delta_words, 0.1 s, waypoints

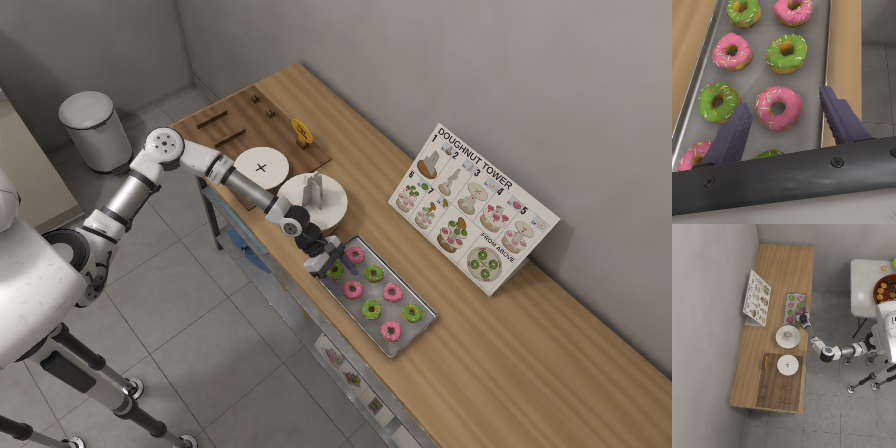R 95 1185 584, 63 64 -44, -55 -3 -84, 68. Base. Camera 1247, 5 84 54, 100 -6 0

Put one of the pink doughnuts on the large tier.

R right 10 down 6 near 3 tipaway 2 cw 1 tipleft 1 close 1 B499500500
